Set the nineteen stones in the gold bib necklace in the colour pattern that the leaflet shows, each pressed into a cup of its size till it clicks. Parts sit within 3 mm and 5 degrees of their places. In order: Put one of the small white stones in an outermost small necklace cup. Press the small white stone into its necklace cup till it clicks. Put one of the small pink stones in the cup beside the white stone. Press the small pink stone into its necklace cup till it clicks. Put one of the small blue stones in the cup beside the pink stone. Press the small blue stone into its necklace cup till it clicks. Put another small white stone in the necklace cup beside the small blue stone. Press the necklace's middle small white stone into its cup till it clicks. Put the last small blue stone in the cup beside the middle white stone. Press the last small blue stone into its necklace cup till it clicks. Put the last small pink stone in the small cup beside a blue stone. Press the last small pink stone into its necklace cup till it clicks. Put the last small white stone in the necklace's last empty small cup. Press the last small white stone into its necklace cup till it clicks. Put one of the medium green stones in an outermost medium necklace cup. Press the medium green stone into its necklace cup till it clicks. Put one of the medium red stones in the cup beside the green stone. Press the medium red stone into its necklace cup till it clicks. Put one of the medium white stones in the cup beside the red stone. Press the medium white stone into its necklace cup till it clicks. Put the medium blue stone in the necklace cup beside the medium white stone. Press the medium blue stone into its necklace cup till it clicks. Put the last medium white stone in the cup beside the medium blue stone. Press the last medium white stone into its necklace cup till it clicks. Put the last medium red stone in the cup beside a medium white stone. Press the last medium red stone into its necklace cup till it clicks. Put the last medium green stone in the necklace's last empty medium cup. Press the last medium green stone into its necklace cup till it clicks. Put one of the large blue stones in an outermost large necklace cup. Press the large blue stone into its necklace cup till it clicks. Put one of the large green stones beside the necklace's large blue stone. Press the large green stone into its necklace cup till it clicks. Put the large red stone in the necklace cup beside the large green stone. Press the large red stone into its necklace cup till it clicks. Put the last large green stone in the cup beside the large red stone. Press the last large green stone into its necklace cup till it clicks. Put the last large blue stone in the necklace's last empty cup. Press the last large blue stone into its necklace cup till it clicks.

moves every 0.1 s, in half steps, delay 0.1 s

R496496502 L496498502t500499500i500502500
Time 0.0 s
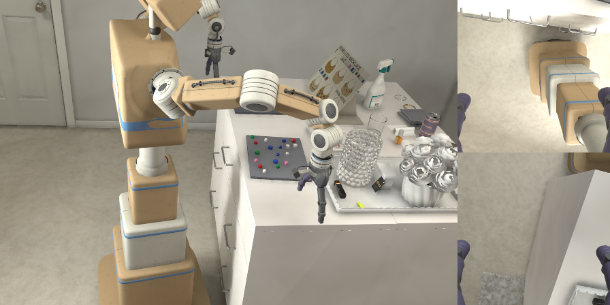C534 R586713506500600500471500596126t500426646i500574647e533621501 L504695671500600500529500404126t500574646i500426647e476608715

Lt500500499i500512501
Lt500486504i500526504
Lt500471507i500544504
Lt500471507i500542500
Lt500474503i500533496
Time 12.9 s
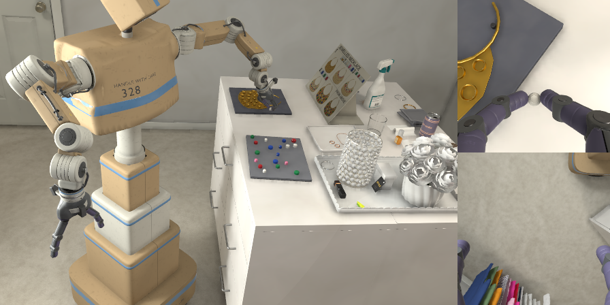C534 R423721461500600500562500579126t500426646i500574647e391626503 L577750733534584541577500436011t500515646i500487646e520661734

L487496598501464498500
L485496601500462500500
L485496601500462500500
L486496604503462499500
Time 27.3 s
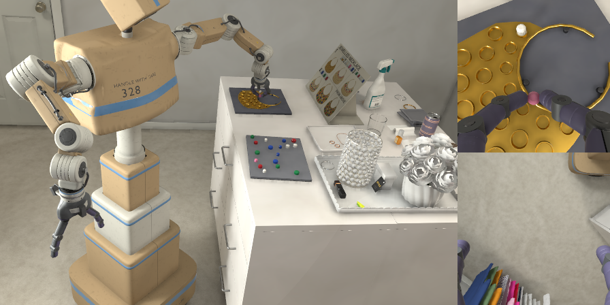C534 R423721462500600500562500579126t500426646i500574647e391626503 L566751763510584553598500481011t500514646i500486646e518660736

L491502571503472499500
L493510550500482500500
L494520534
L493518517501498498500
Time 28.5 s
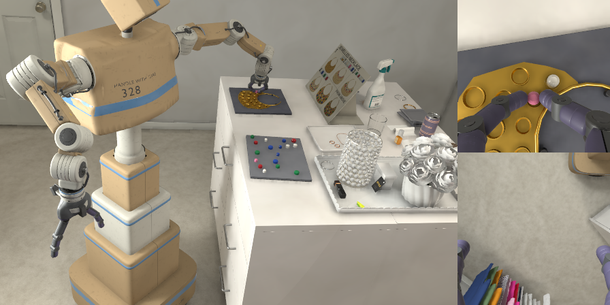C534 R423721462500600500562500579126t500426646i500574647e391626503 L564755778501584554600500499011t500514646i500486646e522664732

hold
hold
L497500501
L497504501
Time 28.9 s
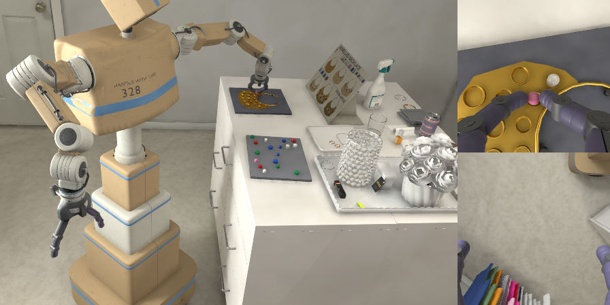C534 R423721462500600500562500579126t500426646i500574647e391626503 L564756778501584554600500499011t500514646i500486646e522664732

L497506501
L496504499
L496502499
hold
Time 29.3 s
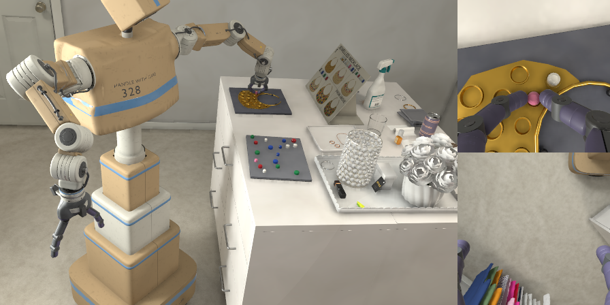C534 R423721462500600500562500579126t500426646i500574647e391626503 L564757778501584554600500499011t500514646i500487646e522664732

hold
hold
L498496499t500499500i500501500
L498492499t500499500i500500501
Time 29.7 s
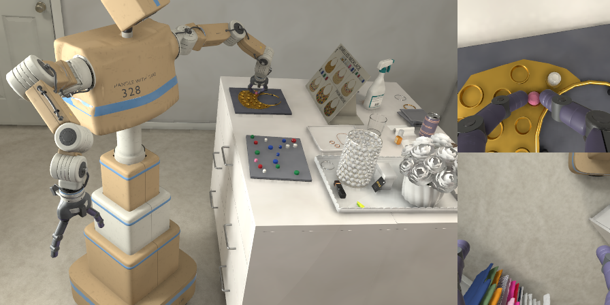C534 R423721462500600500562500579126t500426646i500574647e391626503 L564757778501584554600500499011t500514646i500487646e522664731

L497482501t500502500i500498500
L496476499t500503500i500498500
L496482499i500498499
hold
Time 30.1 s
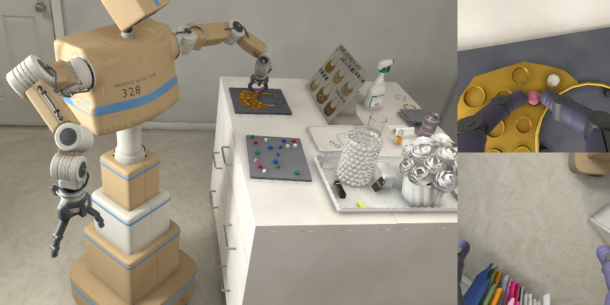C534 R423721462500600500562500579126t500426646i500574647e391626503 L564754778501584554600500499016t500517646i500485647e521663733

hold
Li500499500
Lt500495500i500504500
L497498501
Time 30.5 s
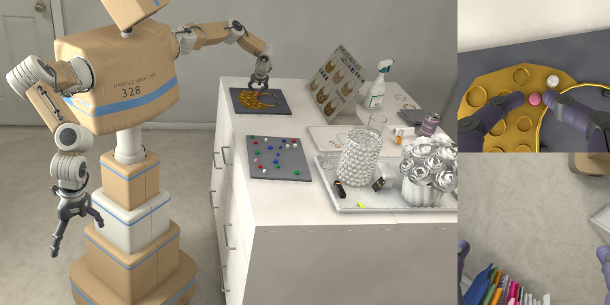C534 R423721462500600500562500579126t500426646i500574647e391626503 L564754778501584554600500499017t500517646i500484646e521663733

L498500499t500495500
L498500499t500495500i500505500
L497500501t500495500i500504500
L497506501t500495500i500504500
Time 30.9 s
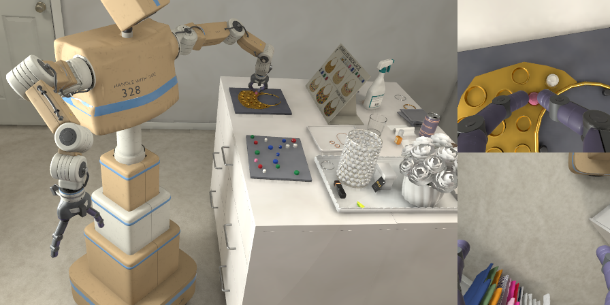C534 R423721462500600500562500579126t500426646i500574647e391626503 L564755778501584554600500499005t500510646i500489646e521663732

L497512501t500495500i500505500
L497514501t500501500i500505500
L497516498t500498499i500504498
L497516501t500497498i500504497
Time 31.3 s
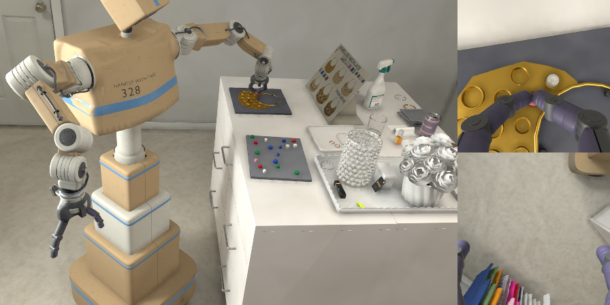C534 R423721461500600500562500579126t500426646i500574647e391626503 L564756778501583555600499499000t500509646i500492647e522664731

Li500503498
hold
hold
L497490501t500498500
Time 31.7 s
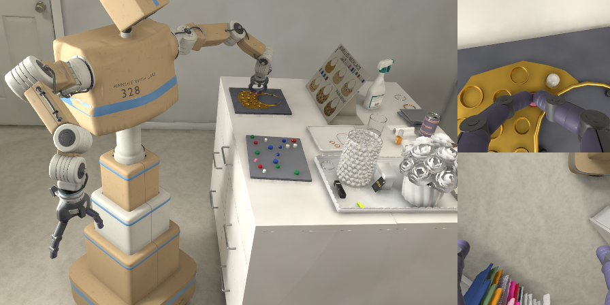C534 R423721461500600500562500579126t500426646i500574647e391626503 L564756778501583555600499499000t500508645i500491646e522665731

L498470496496502502500t500499500i500501500
L501466474496508502500t500501500i500499500
L504476445493516500500t500511500i500491500
L509484415490524501500i500491501
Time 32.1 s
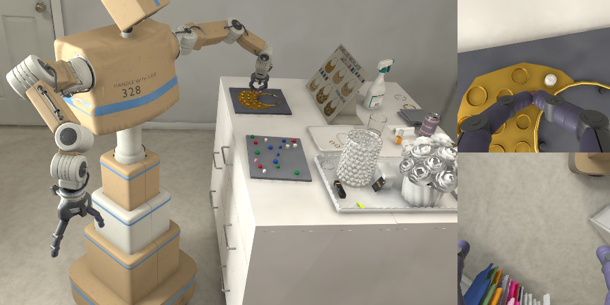C534 R423721462500600500562500579126t500426646i500574647e391626503 L565752773504585552600500493003t500510645i500490646e519661735

L512488397486530503500t500509501
L512494390485534504500i500496501
L513496388485536504500
L514496389484538506500
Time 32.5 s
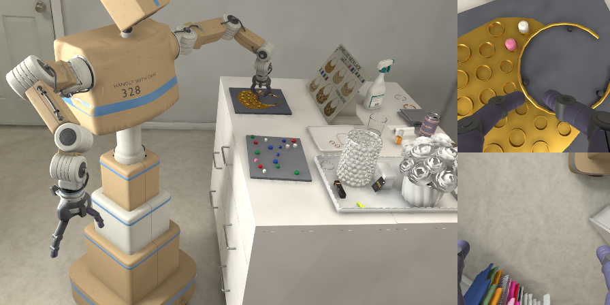C534 R423721462500600500562500579126t500426646i500574647e391626503 L568751752512589543596500472019t500518646i500483647e517659736

L513496395484536506500i500499500
L514498396486536507500
L514498396487536508500
L512498400487536508500
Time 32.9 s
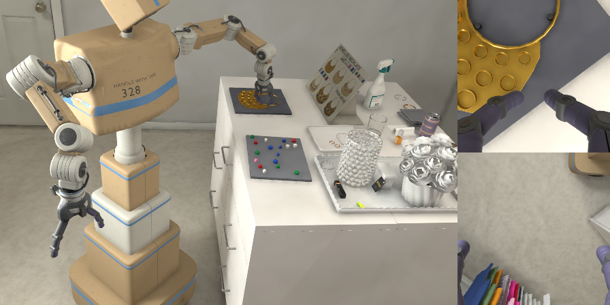C534 R423721462500600500562500579126t500426646i500574647e391626503 L572751730518594530585500448020t500519646i500482647e521660733

L512496400487538508500
L513496402490538508500
L514496401492538509500
L514498404491536510500
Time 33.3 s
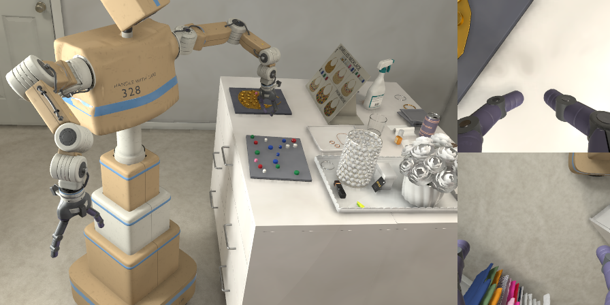C534 R423721462500600500562500579126t500426646i500574647e391626503 L576751705518597516565501424020t500519646i500482647e527662727

L514498404491536510500e540504447
L513496405492536512500
L516494405493538510500
L514496404495538511500
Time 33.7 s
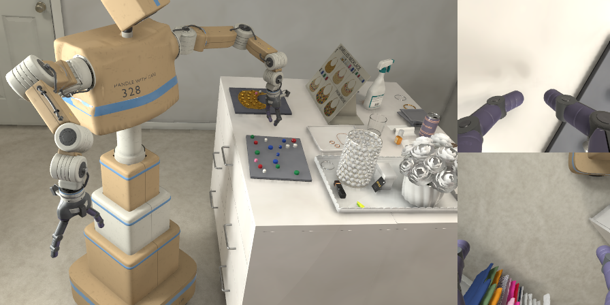C534 R423721461500600500562500579126t500426646i500574647e391626503 L580751684513599506542500409020t500519646i500482647e535663715

L514498401494538513500
L513500398495536514500e537496399
L514502401497534512500e530486390
L514504415498530511500e524486389
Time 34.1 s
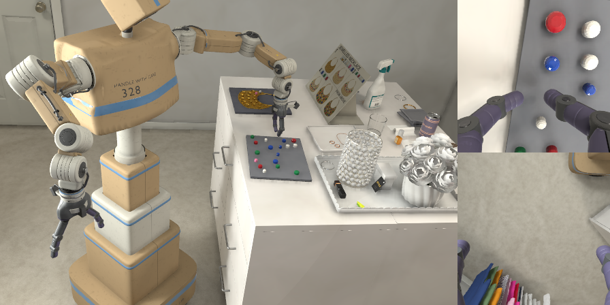C534 R423721461500600500562500579126t500426646i500574647e391626503 L583751663504600501516500401020t500519646i500482647e543663695

L511508433497526508500e514498404
L506504463e505502443
L498500489500504500500
hold
